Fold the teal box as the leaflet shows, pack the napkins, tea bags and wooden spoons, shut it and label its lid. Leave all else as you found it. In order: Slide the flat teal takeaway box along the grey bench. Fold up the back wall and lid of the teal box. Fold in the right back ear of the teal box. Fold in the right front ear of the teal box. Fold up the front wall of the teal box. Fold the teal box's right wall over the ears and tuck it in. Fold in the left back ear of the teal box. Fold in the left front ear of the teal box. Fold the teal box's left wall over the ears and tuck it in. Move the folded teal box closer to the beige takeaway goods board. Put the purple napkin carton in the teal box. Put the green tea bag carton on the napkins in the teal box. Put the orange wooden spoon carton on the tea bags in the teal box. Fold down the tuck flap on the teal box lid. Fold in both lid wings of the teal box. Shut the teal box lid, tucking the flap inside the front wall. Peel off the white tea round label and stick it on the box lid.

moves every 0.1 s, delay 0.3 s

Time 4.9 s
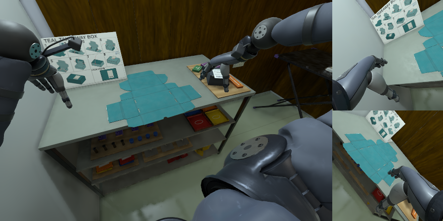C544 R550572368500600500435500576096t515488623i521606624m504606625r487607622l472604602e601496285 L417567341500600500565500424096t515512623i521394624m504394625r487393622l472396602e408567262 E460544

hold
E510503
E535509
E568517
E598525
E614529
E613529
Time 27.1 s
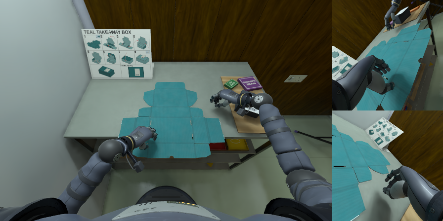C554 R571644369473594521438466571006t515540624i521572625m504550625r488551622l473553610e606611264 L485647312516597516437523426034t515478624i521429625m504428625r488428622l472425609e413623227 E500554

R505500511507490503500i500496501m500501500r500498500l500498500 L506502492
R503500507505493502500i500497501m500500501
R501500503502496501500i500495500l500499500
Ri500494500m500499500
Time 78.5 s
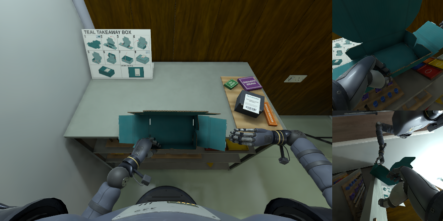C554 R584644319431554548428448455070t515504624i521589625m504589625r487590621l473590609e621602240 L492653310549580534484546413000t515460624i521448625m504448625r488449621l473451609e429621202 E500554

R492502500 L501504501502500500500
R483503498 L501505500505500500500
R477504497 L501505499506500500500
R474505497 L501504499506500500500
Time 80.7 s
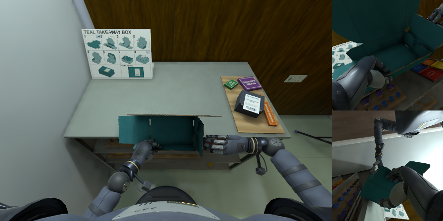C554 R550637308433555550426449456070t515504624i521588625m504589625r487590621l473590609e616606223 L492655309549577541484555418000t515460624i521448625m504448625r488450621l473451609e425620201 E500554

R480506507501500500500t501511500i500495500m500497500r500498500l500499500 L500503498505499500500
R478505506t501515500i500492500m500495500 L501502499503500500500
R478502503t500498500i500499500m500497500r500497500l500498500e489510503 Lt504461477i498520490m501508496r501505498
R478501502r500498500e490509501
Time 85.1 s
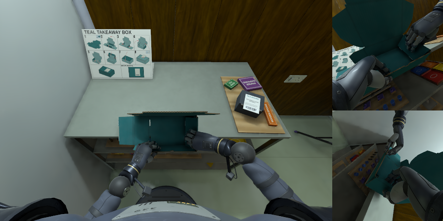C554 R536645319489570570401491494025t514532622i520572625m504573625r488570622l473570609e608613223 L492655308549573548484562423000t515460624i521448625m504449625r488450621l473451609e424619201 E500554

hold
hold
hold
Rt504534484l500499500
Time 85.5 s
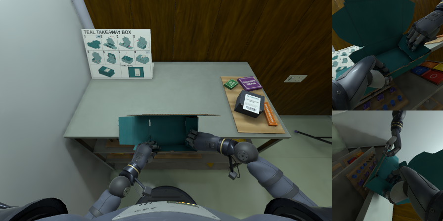C554 R536645318484570570401488490023t515532622i521570625m504571625r488569622l473569609e611610224 L492655308549573548484562423000t515460624i520448625m504449625r488450622l473451609e424619201 E500554

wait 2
R501499500499496504500t503527489i499481494m500489497
R502498499498491508500t501519493i499485496m500492498r500495499
R503496499498490510500t501514495i500489497m500494498r500496499
R503496498498490510500t500510497i500492498m500496499
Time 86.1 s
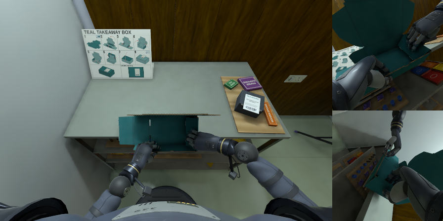C554 R536645318483570569401487489023t515532623i521570625m504570625r488568622l473566609e611610224 L492655308549573548484562423000t515460624i520448625m504449625r488450622l473451609e424619201 E500554

R502496498498489510500t500506499i500495499m500498499r501497499
R502496498498489511500t500505499i500496499
R502495498499490511500t500507499m500499500
R503496498499490511500t500510497i500495499m500498500r500498500l500499500
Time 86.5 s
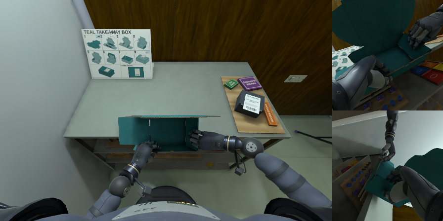C554 R537644317463568563407473475022t515531623i521568625m504569625r487568622l473566609e617606228 L492655308549573548484562423000t515460624i520448625m504448625r488450622l473451609e424619201 E500554

R503496497500490512500t501513496
R503497497500490512500t501512496
R503497498500490511500t501511497r500497499
R503497498500490511500t500509498
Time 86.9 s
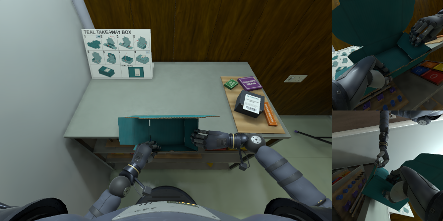C554 R537642316443561555418458461022t514531623i521567625m504568625r488567622l473566609e615608230 L492655308549572548484562423000t515460624i520448625m504448625r488450622l473451609e424619201 E500554

R502500500499494507500t500506499i500498500
R500504503t500504499m500497499r500499500
R498507506500502497500i500499500
R498509507500506493500i500498500
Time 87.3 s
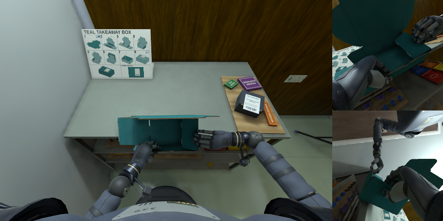C554 R538640314426550545433446450017t514534623i521565625m504567625r488565621l473565609e611612234 L492655308549572548484562423000t515460624i520448625m504449625r488451622l473451609e423619201 E500554

R497508506499509490500i500496500r500499500
R497507505499510488500t500498501i500496499
R497508505500511487500t501499501i499495499m500497500r500497499 Lt503461477i499522489
R497508505500511488500t501501501
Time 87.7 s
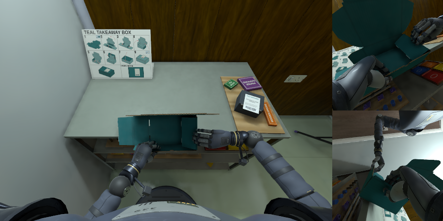C554 R538642317431554549428449453015t514537622i521567625m504567625r488566622l473565609e611612235 L492655309549572548484562423000t515460624i520448625m504449625r488451622l473451609e424619201 E500554

R498506505499507492500t502504499i500494498
R500506504499503497500t502505498r500499500
Rt502506498i500493498m500496499
Rt502507499r500498500
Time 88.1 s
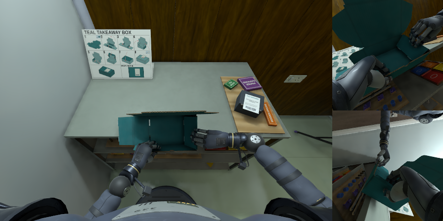C554 R537643318448563557415462464016t513535623i520567625m504567625r488566621l473565609e615608232 L492655309549572548484562423000t515460624i520448625m504448625r488451622l473451609e424619202 E500554

Rt502508498i500492498
R500503503499499500500
R500496499498495504500t503510497i500491498m501495499r500497499
R501492497498491509500t503511496i499490498l500499500
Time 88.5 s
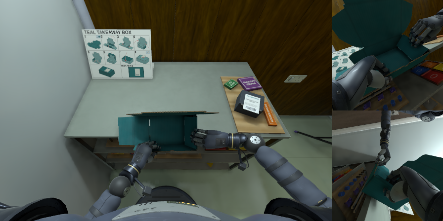C554 R537643317449564558414463465015t513536622i521566625m504567625r487566622l473565609e616607232 L492655309549572548484562423000t515460624i521448625m504448625r488451622l473451609e424619201 E500554

R501493498498489511500t503515495m500495498r500497499
R503496499499489512500t503517494
R504498499500489513500i500492498m500495498
R504499500499489513500l500499500
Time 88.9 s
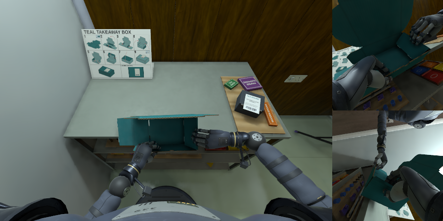C554 R537640315438560551421455458015t513534623i521564625m505565625r487566622l473565609e615608232 L492655308549573548484562423000t515460624i521448625m504449625r488451622l473451609e424619200 E500554

R504499500499489512500
R503499500500491510500t503517494
R500500499500495506500t503512497i500496499m500497499r501498499
Rt501499501m500499500
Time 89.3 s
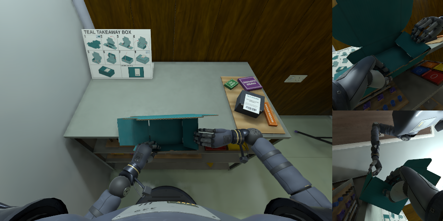C554 R539639315421547539439441447017t513533623i521564625m504566625r487566622l473564609e611612238 L492655308549572548484562423000t515460624i521448625m504449625r488451622l473451609e424619201 E500554

Rt500494503r500501501
Rt500496501
hold
R499503502501501498500r500499500
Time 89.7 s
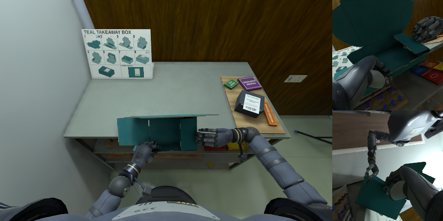C554 R539639315415540534448437443004t515541621i521559624m504562624r488564621l473563609e609614242 L492655308549573548484562423000t515460624i520448625m504449625r488451622l473451609e424619201 E500554

R498504503503503495500
R499505505503502495500m500499500
R499508507502500498500i500499500r500499500
R499510509500499501500
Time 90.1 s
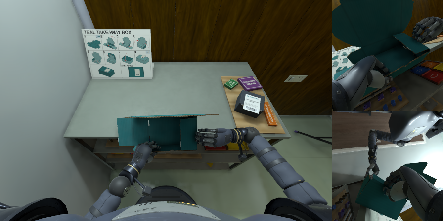C554 R539639315416542535446439442007t515539622i521560624m504562624r488564622l473563609e609614242 L492655308549573548484562423000t515460624i520448625m504449625r488451622l473451609e424619201 E500554

R500511510t500499501i500495499
R500511509500500500500i500493498
Rt500500501i500493499
hold
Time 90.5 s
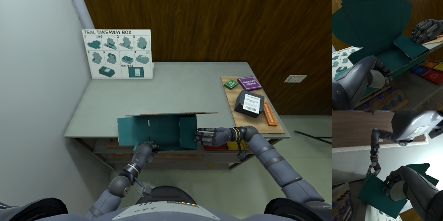C554 R539641317416541536446441441012t515539622i521566626m504565626r488563622l473563609e608614244 L492655309549572548484562423000t515460624i520448625m504449625r488451621l473451609e424619201 E500554

hold
R499509505
R500510507499498501500i500491498
R500512509498495504500
R501514510498495505500
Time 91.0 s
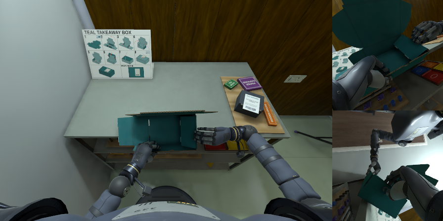C554 R539641318416540536447441440014t515539623i521568627m504567626r487565622l473563609e607615246 L492655309549572548484562423000t515460624i520448625m504449625r488451621l473451609e424619202 E500554

R500515510499496504500t501500500
R499514509499497501500t501500500i500486497
Rt501501500m501488497
Rt501501499i500483496
